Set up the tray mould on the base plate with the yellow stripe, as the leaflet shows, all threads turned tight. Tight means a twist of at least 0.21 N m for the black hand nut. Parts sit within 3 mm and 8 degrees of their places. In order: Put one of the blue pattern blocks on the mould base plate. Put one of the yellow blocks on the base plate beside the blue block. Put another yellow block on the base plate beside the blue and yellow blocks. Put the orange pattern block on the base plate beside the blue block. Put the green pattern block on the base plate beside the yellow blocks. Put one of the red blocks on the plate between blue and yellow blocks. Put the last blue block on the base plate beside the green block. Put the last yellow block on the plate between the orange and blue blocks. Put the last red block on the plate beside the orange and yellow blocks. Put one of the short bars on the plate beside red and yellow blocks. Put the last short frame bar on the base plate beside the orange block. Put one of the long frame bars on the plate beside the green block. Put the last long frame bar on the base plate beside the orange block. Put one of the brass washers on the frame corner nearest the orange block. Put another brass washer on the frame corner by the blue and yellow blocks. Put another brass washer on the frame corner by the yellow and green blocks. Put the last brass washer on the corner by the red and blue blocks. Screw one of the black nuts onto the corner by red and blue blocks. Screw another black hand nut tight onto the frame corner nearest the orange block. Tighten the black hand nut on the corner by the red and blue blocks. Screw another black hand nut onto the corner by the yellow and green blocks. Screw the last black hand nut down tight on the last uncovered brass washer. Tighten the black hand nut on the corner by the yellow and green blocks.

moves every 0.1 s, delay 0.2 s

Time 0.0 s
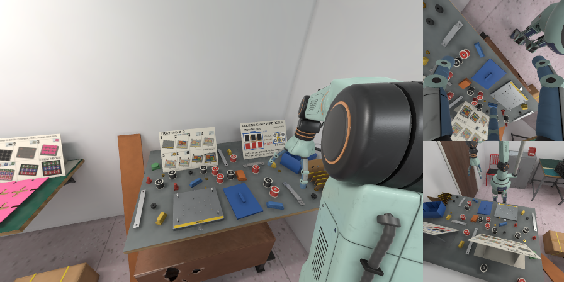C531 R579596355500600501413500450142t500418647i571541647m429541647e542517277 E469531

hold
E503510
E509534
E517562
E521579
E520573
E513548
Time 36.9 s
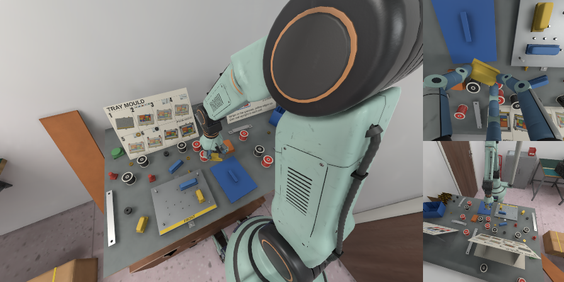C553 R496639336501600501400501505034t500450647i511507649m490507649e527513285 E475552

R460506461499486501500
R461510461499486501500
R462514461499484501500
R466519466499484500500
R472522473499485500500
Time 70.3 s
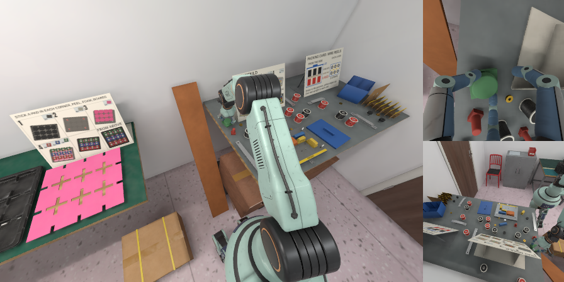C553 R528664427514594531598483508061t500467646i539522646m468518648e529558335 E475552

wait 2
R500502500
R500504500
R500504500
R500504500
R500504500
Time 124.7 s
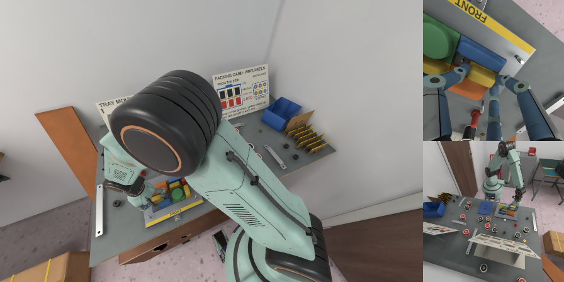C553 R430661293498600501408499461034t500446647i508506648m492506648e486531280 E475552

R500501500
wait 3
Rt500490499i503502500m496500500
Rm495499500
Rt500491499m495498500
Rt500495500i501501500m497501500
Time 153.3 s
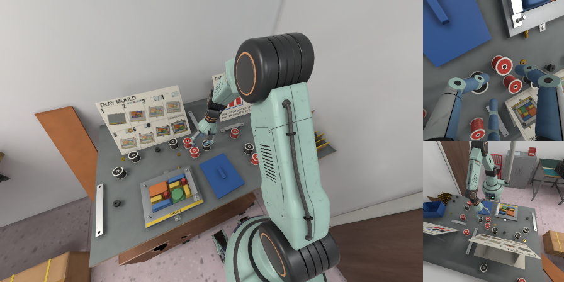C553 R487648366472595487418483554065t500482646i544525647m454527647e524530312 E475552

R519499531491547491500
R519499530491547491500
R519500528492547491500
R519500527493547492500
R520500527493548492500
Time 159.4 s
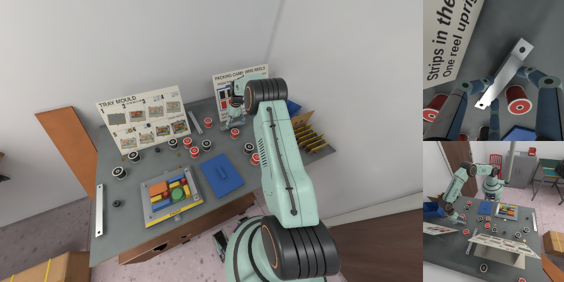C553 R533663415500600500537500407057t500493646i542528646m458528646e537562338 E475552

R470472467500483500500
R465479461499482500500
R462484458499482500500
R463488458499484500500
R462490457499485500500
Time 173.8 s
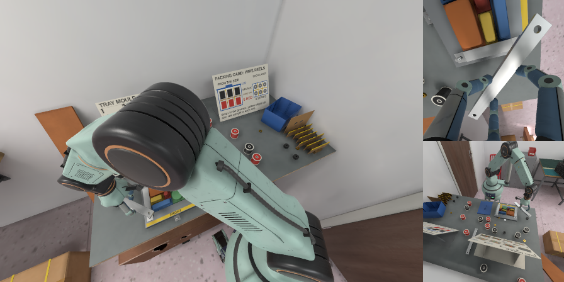C553 R417647290499600500467500406058t500490648i543526646m457526646e484531276 E475552

R554500501500473499500
R551507501500473499500
R542515501500475498500
R532521500500477498500
R519522500500485499500
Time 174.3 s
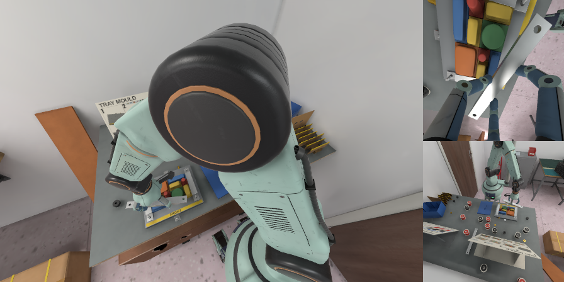C553 R445647290499600501514501401058t500490648i543526646m457526646e502519275 E475552

R508519500500492500500
R502510500
R501503500
hold
R500499500
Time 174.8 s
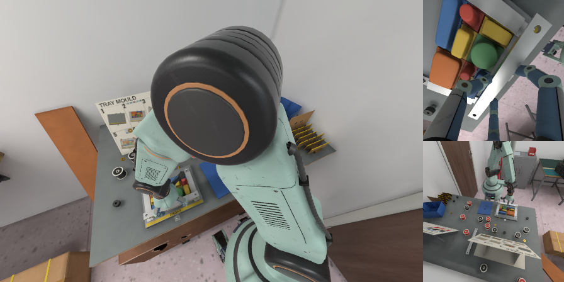C553 R455656290500600501539501408058t500490648i543526646m457526646e500520278 E475552

hold
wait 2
R500500500501500500500
R499502499503500501500
R499503499504499501500
R500503499
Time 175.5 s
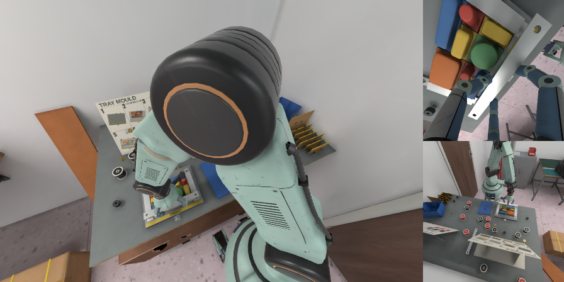C553 R455657290500600501538501408058t500490648i543526646m457526646e500520278 E475552

R500503499
R500503500
R500504500
R500504500
R500503500
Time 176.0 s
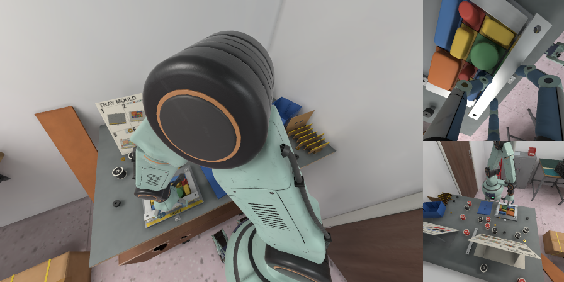C553 R455659290499600505539505408058t500490648i543526646m457526646e499521277 E475552

hold
R500500500
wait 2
R500499501
R499499502
hold
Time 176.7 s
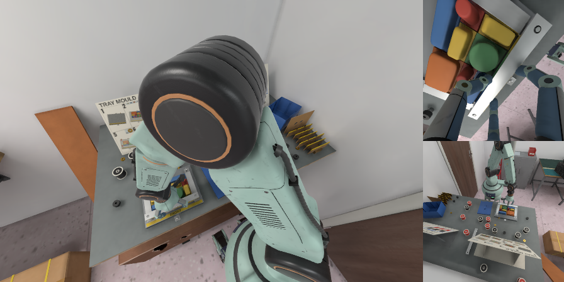C553 R455660290499600505539505408058t500490648i543526646m457526646e497522278 E475552

hold
hold
Rt500491499i498497501m501497501
Rt500491498i497496500m502496501
Rt500491498i496494500m503495501
Rt500492500i495491499m504492500
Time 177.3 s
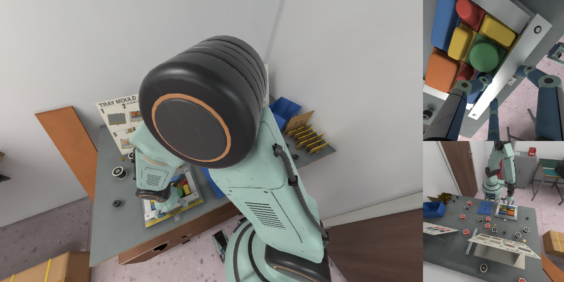C553 R455660290499600505539505408059t500489647i543526647m457526646e497522278 E475552

Rt500498501i494489499m505491499
Rt500501502i494488499m506489499
hold
hold
hold
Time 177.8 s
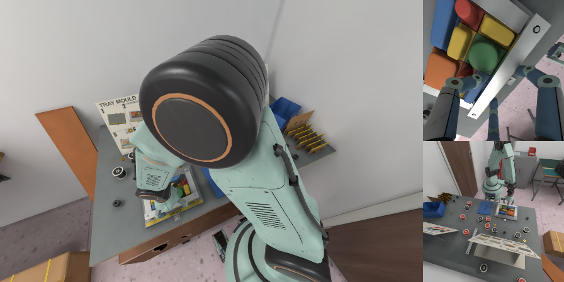C553 R455660290499600505539504408064t500479647i543525647m457525647e497522278 E475552

hold
R498500503503500501500
R499501503505500503500
R499501502507500504500
R499501502508500504500
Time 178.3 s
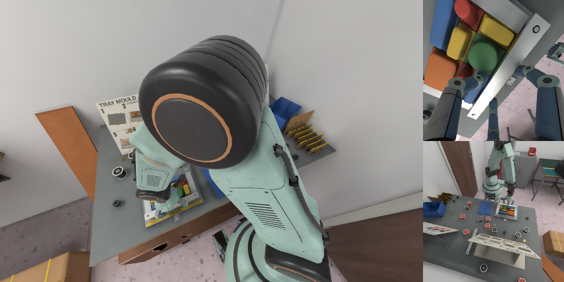C553 R455660290499600506539506408063t500480648i542525647m457524647e497522278 E475552

R498502501509500504500
R498503501509500504500
R498503502507500503500
R498502503504500502500
R498501503
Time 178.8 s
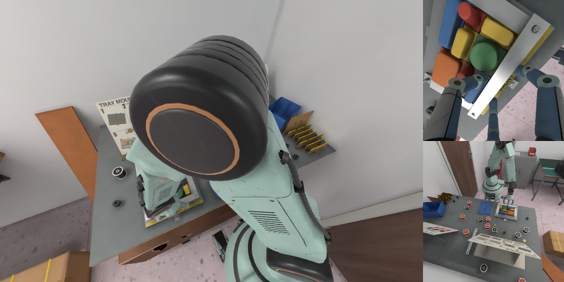C553 R455661289493598520538522410062t500480648i542524647m458524647e497521274 E475552

hold
hold
Rt500513498i513508500m488507500
Ri516509499m484509499
Rt500510498i517509498m483509498
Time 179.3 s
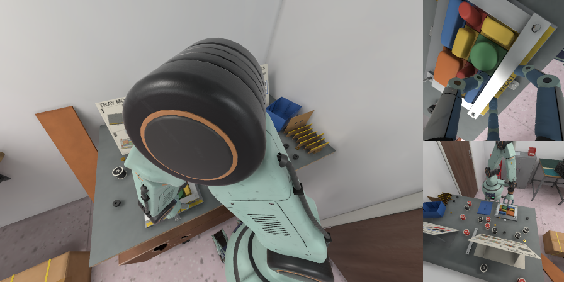C553 R455661289491597523538525411061t500481648i542524647m458524647e496521273 E475552

Rt500508498i514507497m485507497
Rt500508498i501500500m495501499
Rt500509497i493496501m506496501
Rt500508496i490494502m511494502
Rt500507495i492496501
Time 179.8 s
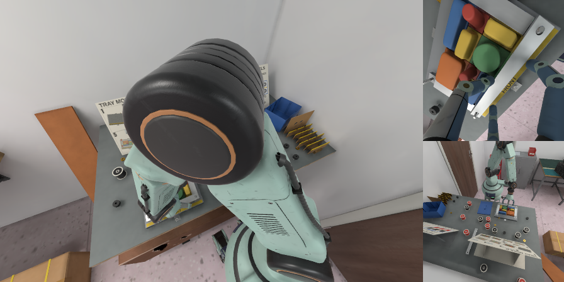C553 R454661290491597524538525411081t500494647i560534645m439534645e496521273 E475552

Rt500506495i489493501m512493501
Rt500504495i487490500m515490500
Rt500498499i488489500m515489500
Rt500495502m511489500
R499498501t500493505i497492500m504491501
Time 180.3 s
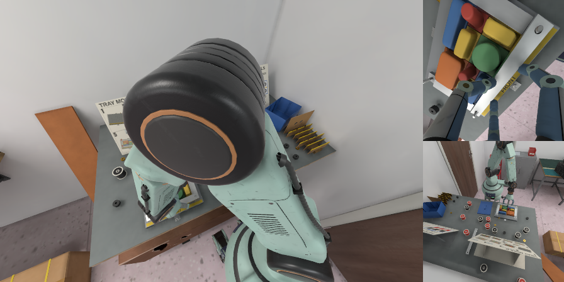C553 R455661289491597524538525411058t500497643i547528647m454528647e496521273 E475552

R499489502t500495504i504494500m496493500
R501482503501498500500t500501501i508504500m490504500
R513488505505489499500i513506499m485506498
R524499506508479497500t500503499i509506499m492507499
R523502505508479497500i501502499m500502499
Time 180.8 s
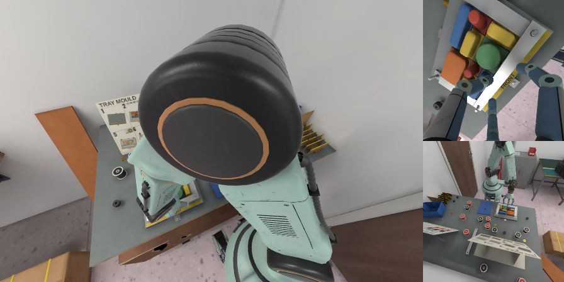C553 R456656290490596525541527413064t500492647i549527647m451526648e500519272 E475552

R515502503505485497500i496499500m504499500
Ri495498500
R501500500501499500500m502499500
hold
hold
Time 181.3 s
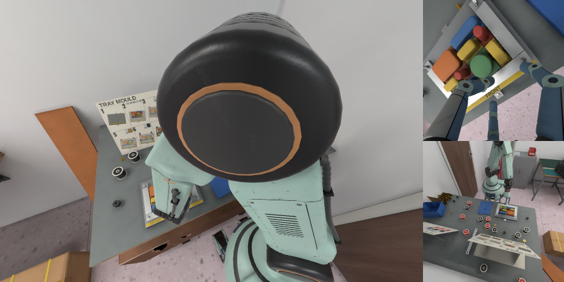C553 R464657292487594531563532429067t500494646i551529646m449529647e503517272 E475552

R501500500500499500500
R502500500501497500500
hold
hold
hold
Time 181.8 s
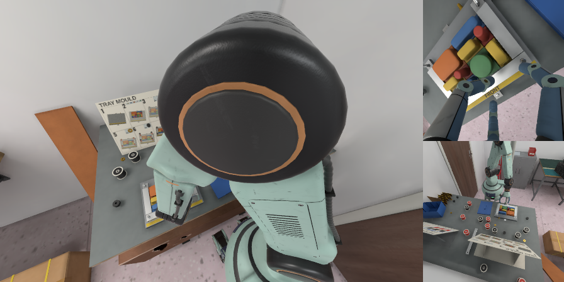C553 R464657292486594532564533431066t500494646i551529646m449529646e504517272 E475552

Rt500491498i485492500
Rt500490500i486492501
Rt500486502i487493501
Rt500482503i489493500
Rt500482503i489493500
Rt500482501i489493499
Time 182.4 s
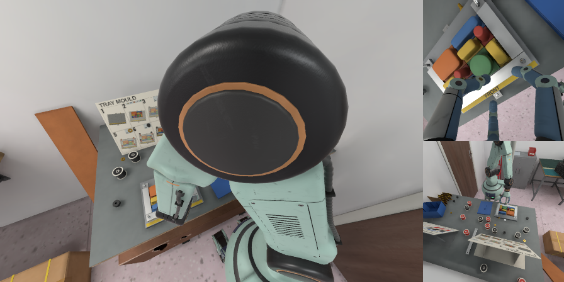C553 R464657292486594532564533431063t500483646i538522647m449529646e504517272 E475552

Rt500482500i492496499
Rt500482499
Rt500483498i498499500
hold
Rt500494499
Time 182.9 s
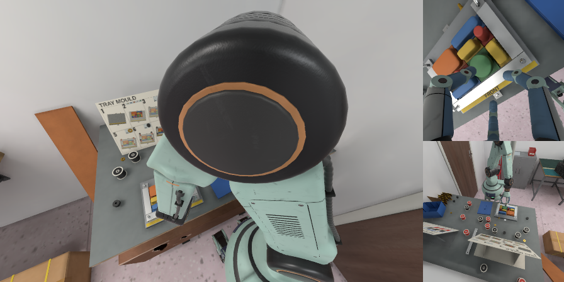C553 R464657292486594532564533431072t500454648i524514646m449529646e504517272 E475552

hold
hold
R500502500
R501504499
R500505500
R500505500
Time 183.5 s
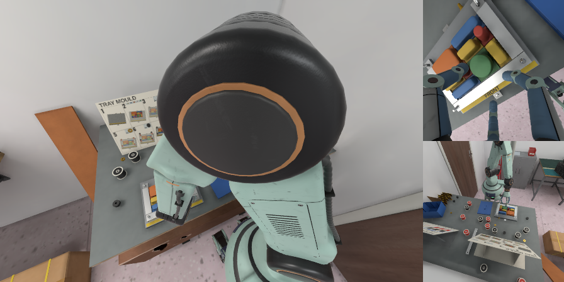C553 R464657292486594532564533431079t500442647i523513647m449529646e503517272 E475552

R500505500
R500505500
R500503500
hold
hold
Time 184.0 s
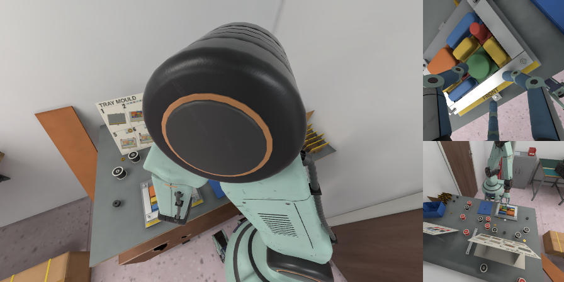C553 R464660291486594532564533431079t500442647i523513647m449529646e500519273 E475552

R500493500
R500487500
R500490500
hold
R500500500
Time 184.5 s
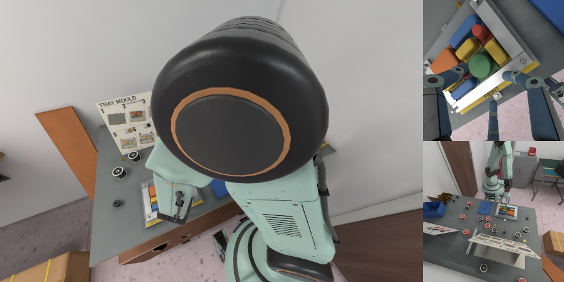C553 R465658291486594532564533431079t500442647i523513647m449529646e503517272 E475552

hold
hold
R501496501497500498500
R500491501494500496500
R499485501492500496500
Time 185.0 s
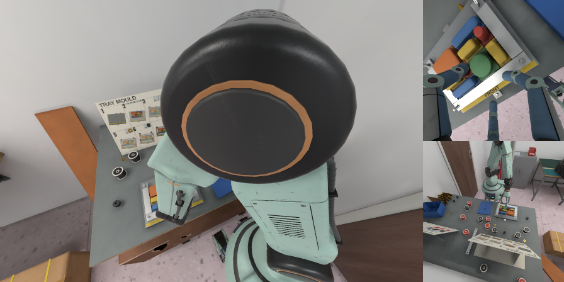C553 R465657291486594532564533431079t500442647i523513647m449529646e504516272 E475552

R499481502491500496500
R499478502490500495500
R499474501487500494500
R499474500486500494500
R499481499489500495500
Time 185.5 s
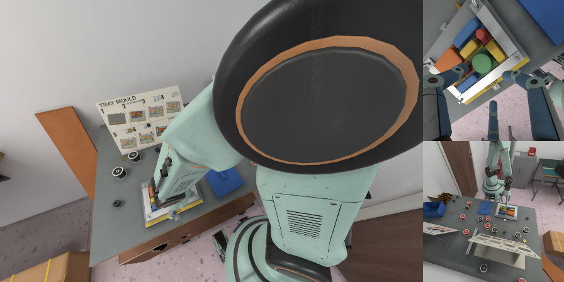C553 R465648292493598518566518427079t500442647i523513647m449529646e514513272 E475552

R499489499492500496500
R499496500
hold
R500500500
hold
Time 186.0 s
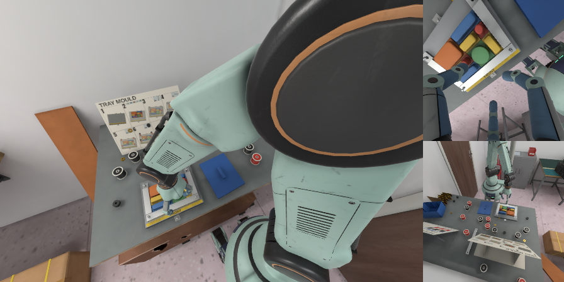C553 R464639291501600500567500426079t500442647i523513647m449529646e518511272 E475552

hold
B501505499
B502512498
B504519496
B505526495
B506530495
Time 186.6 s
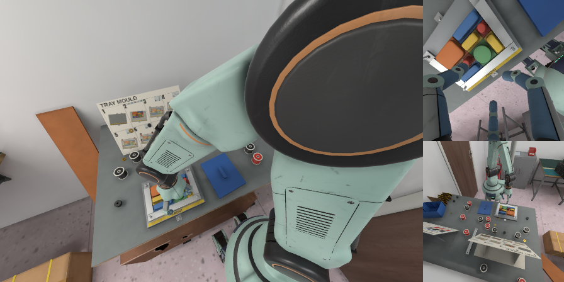C553 R464639291500600500567500426079t500442647i523513647m449529646e519511272 E475552

B506532494
B506531494
B506529494
B505526495
B504520496
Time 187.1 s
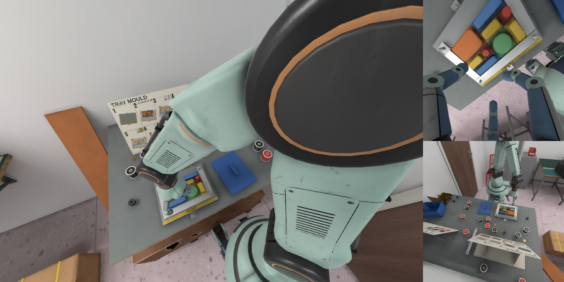C553 R464639292501600500567500426079t500442647i523513647m449529646e520511273 E475552

B503512498
hold
B506495500
B515487500
B523481500
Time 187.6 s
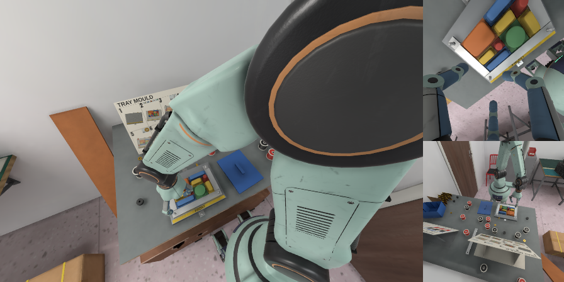C553 R465639292501600500567500426079t500442647i523513647m449529646e518511272 E475552

B524480500
B517485500
B507494500
hold
R499500497500500500500
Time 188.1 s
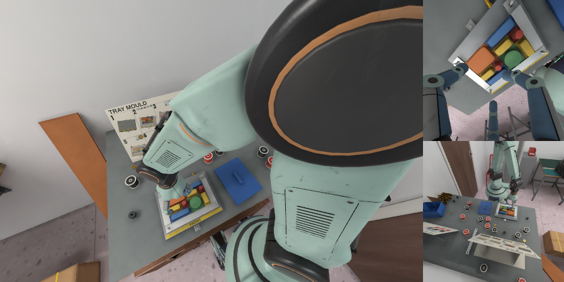C553 R464639291501600500567499426079t500442647i523513647m449529646e518511271 E475552

hold
hold
hold
hold
R501489500t500501500i522513500m502499500
